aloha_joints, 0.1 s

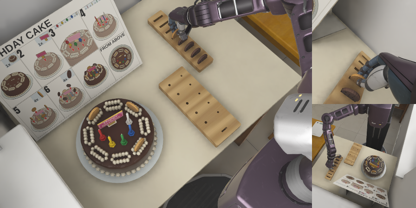R joints 84 54 -121 83 44 -30 71, 568 -315 48, 2 -1 -100, 100 -9 2, 3, tips 13 31 105, 21 46 105, 6 46 105, -8 33 50, -18 33 45. Torso joints 651. Base. Camera 140 213 991, 28 -28 -92, -72 -70 -1
[1.472, 0.943, -2.113, 1.456, 0.774, -0.523, 1.242, 0.03, 0.013, 0.031, 0.105, 0.021, 0.046, 0.105, 0.006, 0.046, 0.105, -0.008, 0.033, 0.050, -0.018, 0.033, 0.045, 0.651, 0.000, 0.000, 0.000]

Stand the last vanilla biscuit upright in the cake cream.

[1.563, 0.967, -2.145, 1.553, 0.804, -0.581, 1.232, 0.00, 0.014, 0.039, 0.101, 0.019, 0.041, 0.104, 0.005, 0.042, 0.104, -0.008, 0.033, 0.050, -0.018, 0.034, 0.044, 0.652, 0.000, 0.000, 0.000]
